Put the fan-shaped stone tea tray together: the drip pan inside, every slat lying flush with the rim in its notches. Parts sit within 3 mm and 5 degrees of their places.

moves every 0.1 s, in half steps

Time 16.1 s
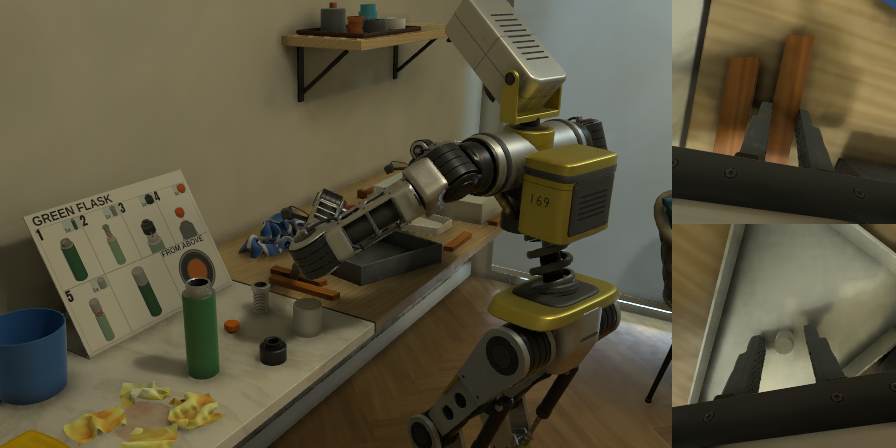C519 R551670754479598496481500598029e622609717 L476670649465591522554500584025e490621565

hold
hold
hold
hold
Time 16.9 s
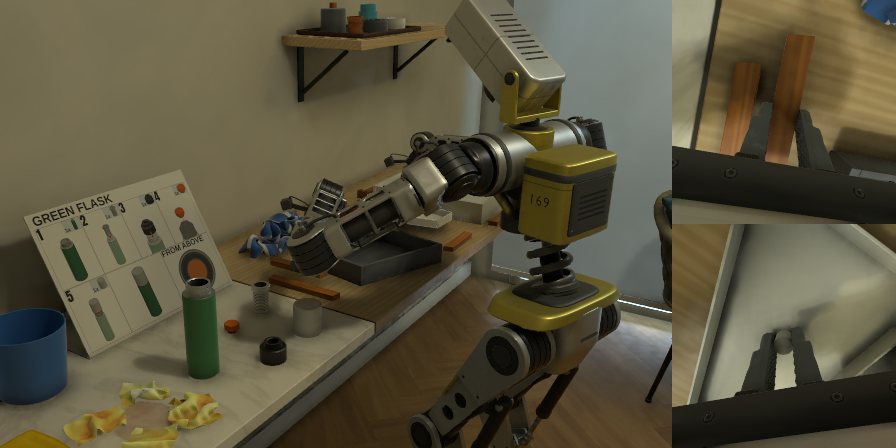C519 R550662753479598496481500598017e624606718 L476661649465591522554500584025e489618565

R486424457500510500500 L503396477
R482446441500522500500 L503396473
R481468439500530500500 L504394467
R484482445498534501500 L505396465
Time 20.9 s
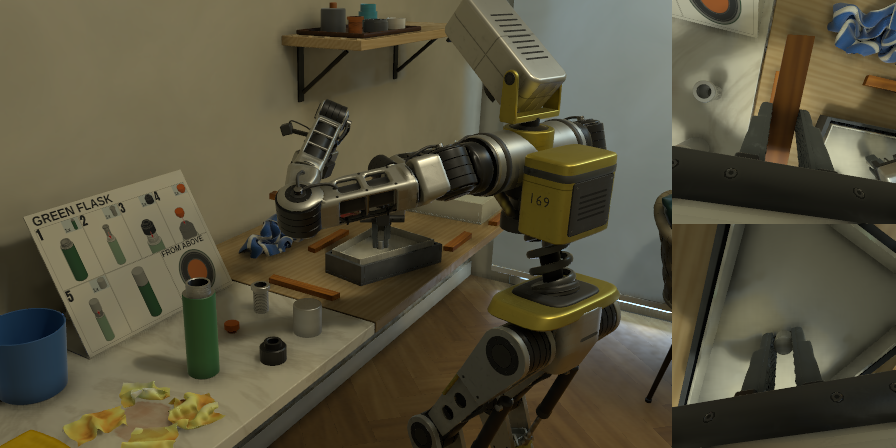C519 R528661675500598520600500503017e591607700 L478616635465591522554500584025e483597559

R502532499
R502526499
R500520500
R500512500
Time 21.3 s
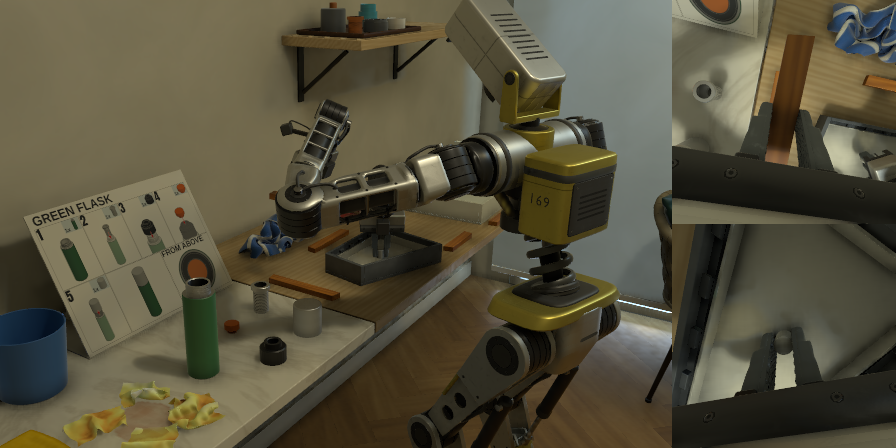C519 R528667675500598521600500503017e591609699 L478616635465591522554500584025e483597559

R499508498
hold
hold
hold
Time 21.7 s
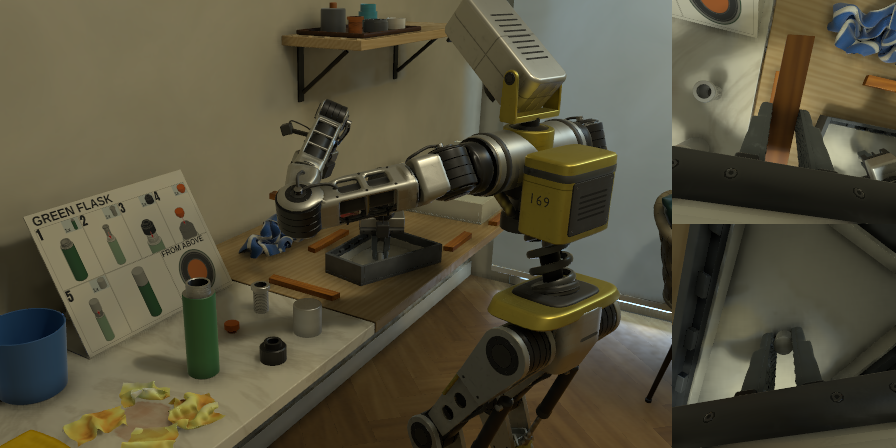C519 R528668675500598521600500503017e591610699 L478616635465591522554500584025e483597559

R500502500498500501521
hold
hold
hold
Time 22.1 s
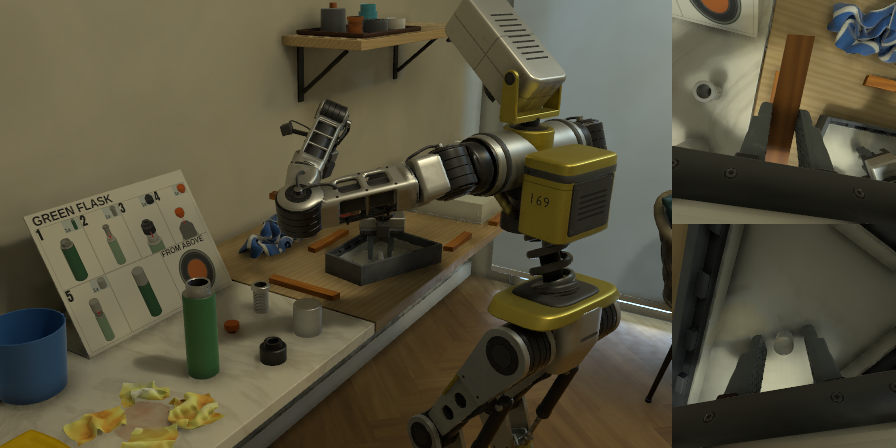C519 R528668675499598520600500503038e591610699 L478616635465591522554500584025e483597559

R500492500
R501480502
R501460502500498500500
R501440502500494500500
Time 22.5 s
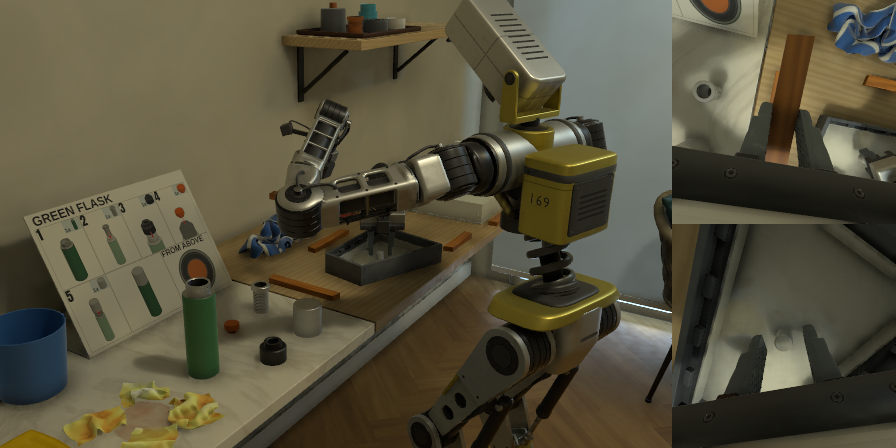C519 R528664675499598520600500503038e591608700 L478616635465591522554500584025e483597559

R505434504502486499497
R512444509502474499500
R517456513503466501500
R518466515503464501500
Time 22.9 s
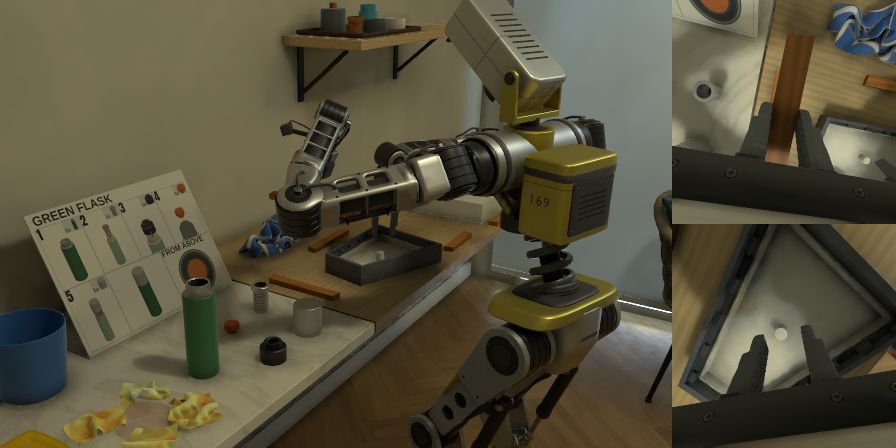C519 R530652677495598521598501521035e594601704 L478616635465591522554500584025e483597559

R519474517504462500500
R522482517503462501500
R526486520503462501500 L505494504
R528488520503464501500 L512482509e493490516
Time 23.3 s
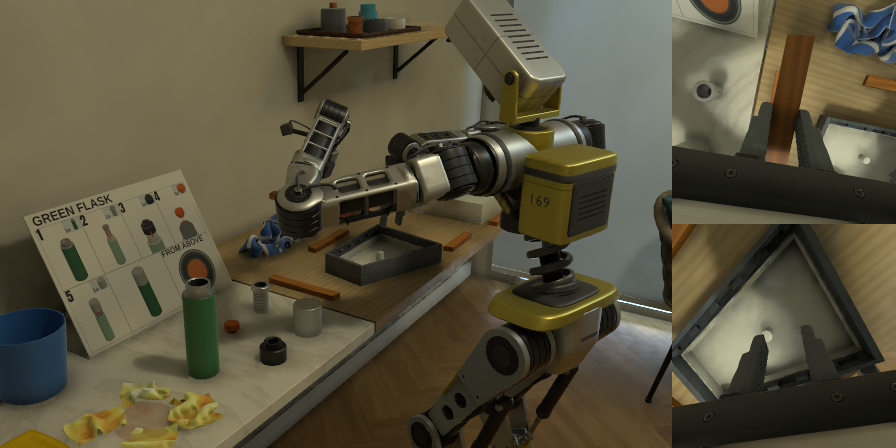C519 R535647681488597521588500547035e600598710 L478616635465591522554500584025e483597560

R528492520503464501500 L530490524500502500500e490482529
R528494520501464502500 L553516543500506500500e488486542
R528496520501462502500 L571542558500508500500e488498558
R528498520503462501500 L576554562500508500500e491504571
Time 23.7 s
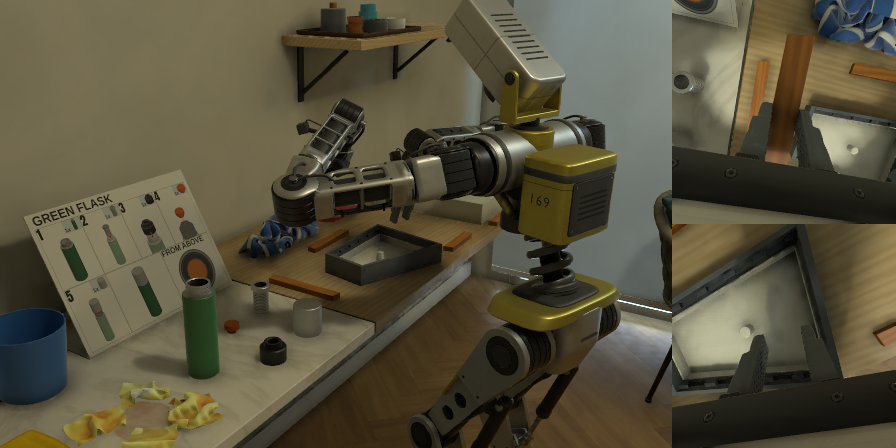C519 R541646685482597518572500570035e610596716 L488619644466591523557500582025e481595569

R528500520504464502500 L577558559500510500500e495516575
R530502519502464503500 L577558559500510500500e500522579
R530502519501462502500 L577558559502508499500e508520584
R530504519501462502500 L575558560502508499500e513522585
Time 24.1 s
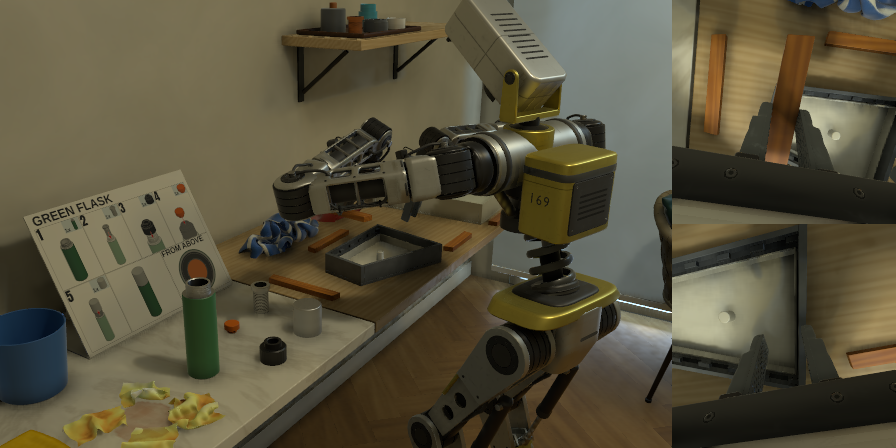C519 R547646689475596514549500587035e622595720 L505631657467591526562500578025e481599586

R530504519501464502500 L574560558500510500500
R530502519501464502500 L574564558500510500500
R528500520500462504500 L568564553500508500500
R529502518500462504500 L556564544502506499500
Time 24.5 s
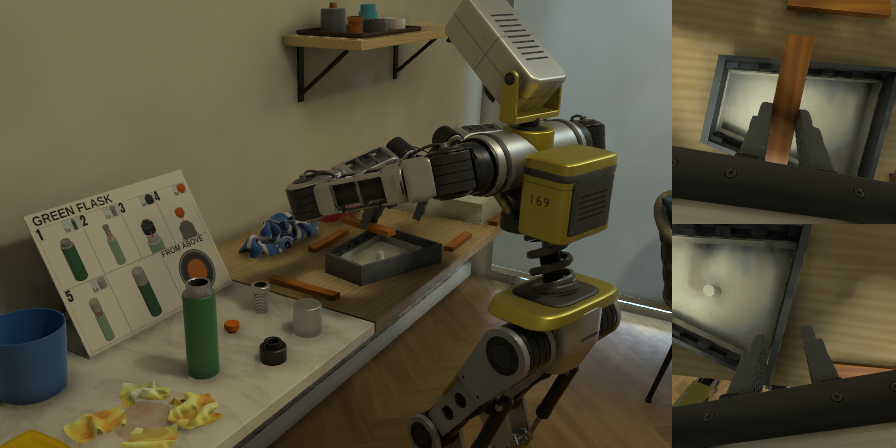C519 R554646694470595507524500597035e634595723 L521645669469591527567501574025e487607604

R529502518499462503500 L539558530502504499500
R529502518501462502500 L518546515
R530502519501462502500 L504526502500502500500
R532502518499464503500 L500510500
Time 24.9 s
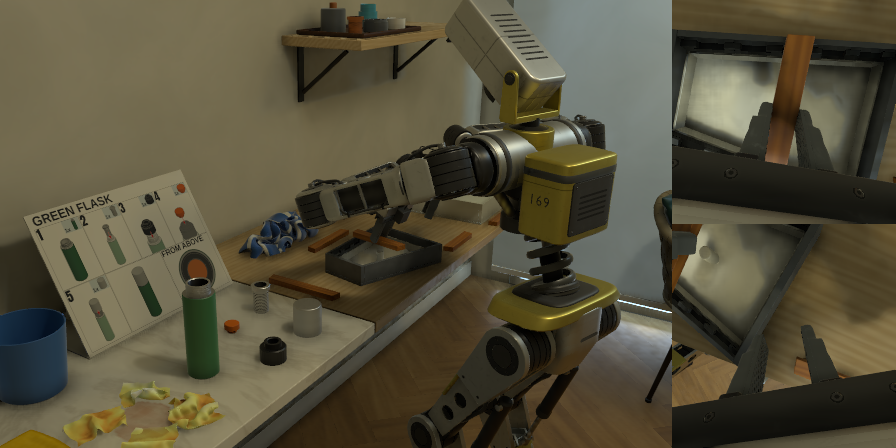C519 R560647697467594499495500600035e646595723 L526655673469591528568500573025e490612608

R532502518499464503500 L500502500
R532502518499462503500
R530502519499462503500
R532504518499462503500
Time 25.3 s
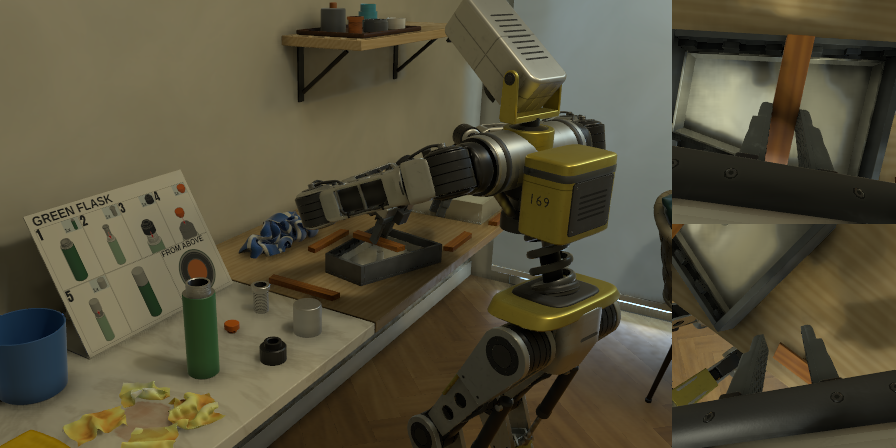C519 R567647702467594489468500595035e656595721 L526655673470591528569500573025e490612608

R532504518498462504500
R532504518498462504500
R531506517499462503500
R531508517499462503500
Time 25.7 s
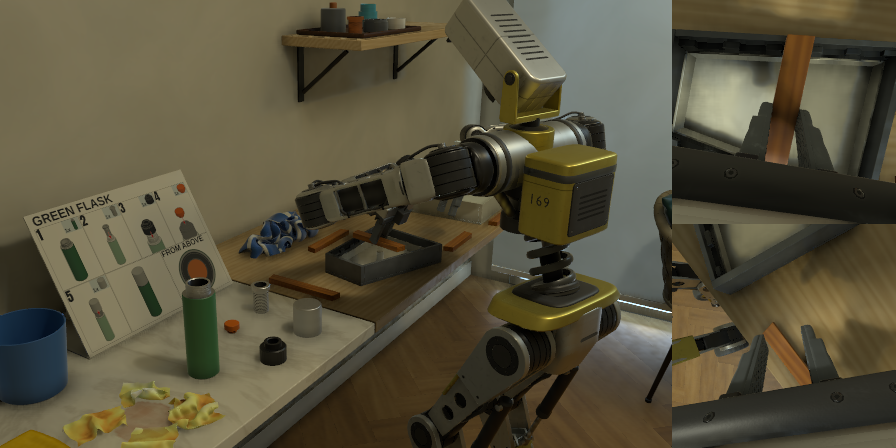C519 R574648705469593478443500582035e663595720 L526655673470591528569500573025e490612608

R533510517498462501500
R533514517498462501500
R532522518498464501500
R532536518498466501500
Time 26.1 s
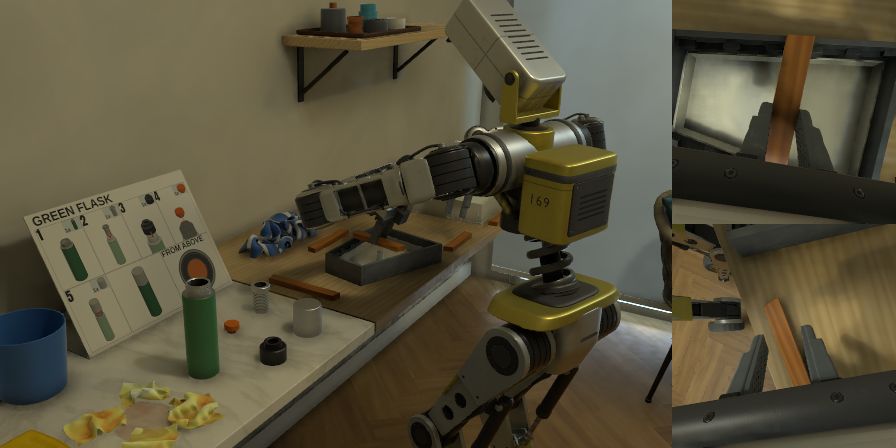C519 R581651709475592469423500563035e666595718 L526655673470591528569500573025e490612608

R524544514498474501500e503506498
R513544506
R503530501500496500500
R500514500
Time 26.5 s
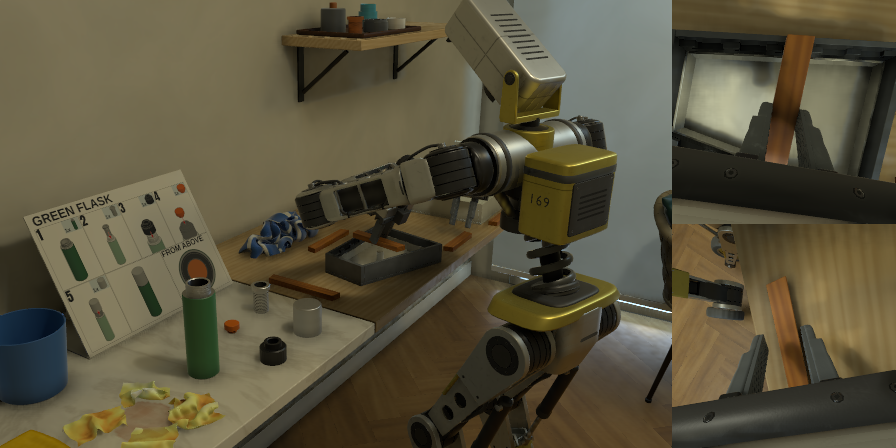C519 R584660711479591466416500554035e666597718 L526655673470591528569500573025e490612608

hold
R500500500
hold
R500508500
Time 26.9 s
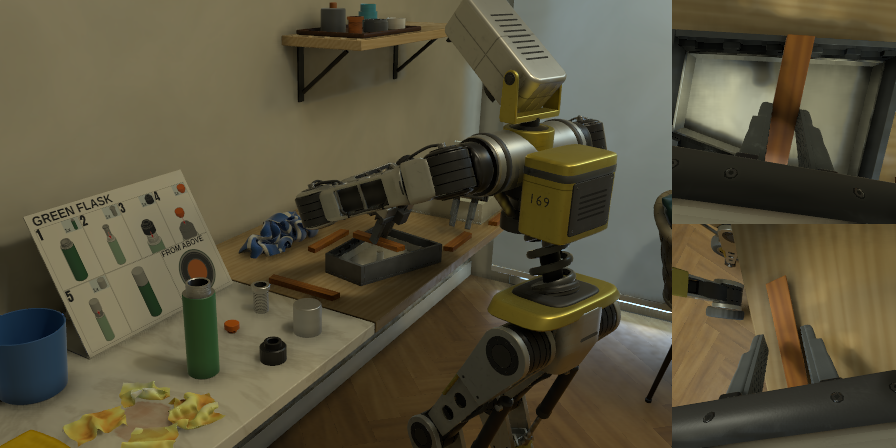C519 R584660711479591466415500553035e666597718 L526655673470591528569500573025e490612608

R500520500 L501504497
R498532501501500502500 L501510497
R498538501 L500514500501500497500
R500538500 L500516500
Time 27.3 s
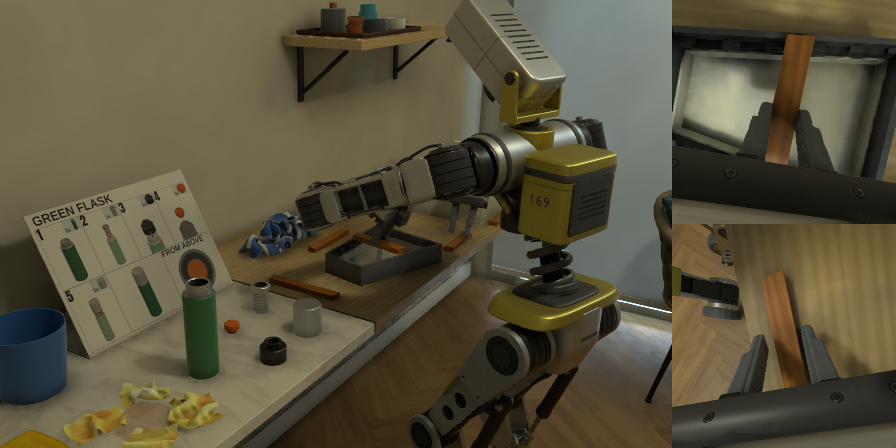C519 R584666711478591466416500553035e665600718 L526657673470591529569500573025e490613607

R500530500 L500518500500500500500
R500518500500502500465 L500516500
R500506500 L500512500
L500506500
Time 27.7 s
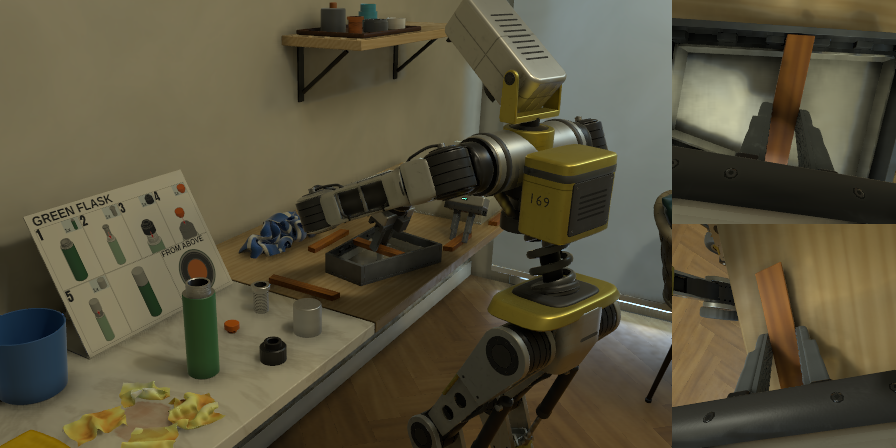C519 R584670711478591466416500554025e665601718 L526660673470591529569500573025e491614607

hold
hold
hold
hold
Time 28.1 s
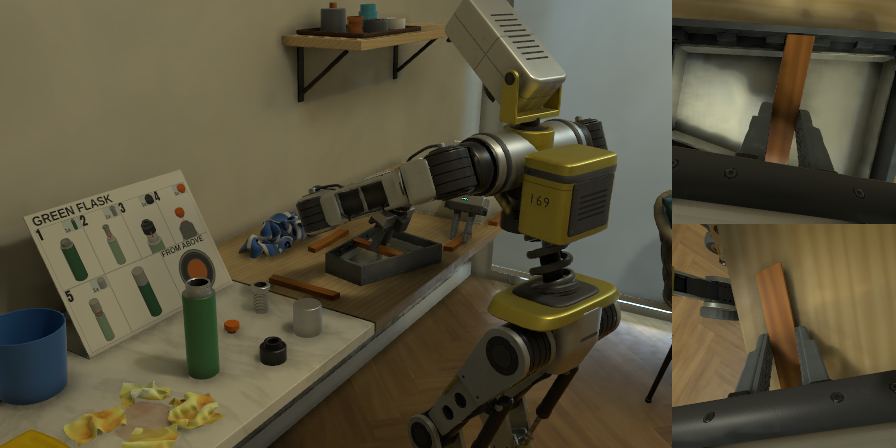C519 R584670711478591466416500554025e665601718 L526660673470591529569500573025e491614607

L500504500500500500510
L500504500500500500508
hold
hold
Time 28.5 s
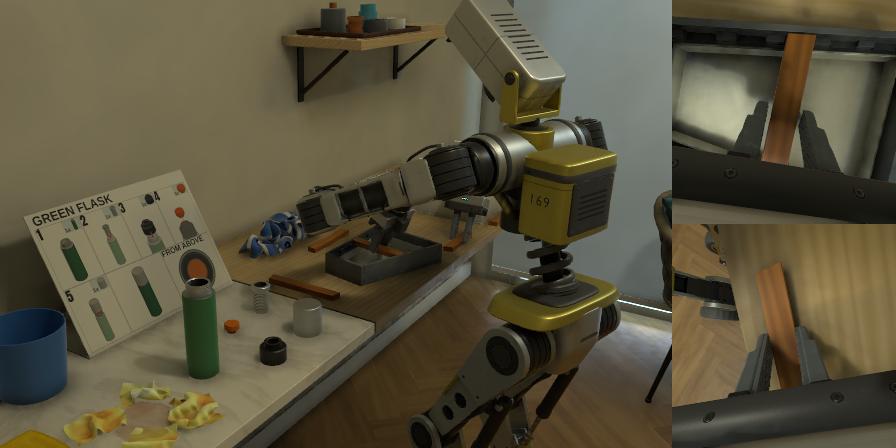C519 R584670711478591466416500554025e665601718 L526661673470591529569500573033e491615607

R500490500 L500492500
R500472500 L500478500
R494450497500504500500 L492458495500498500500
R482434490500514500500 L482442485
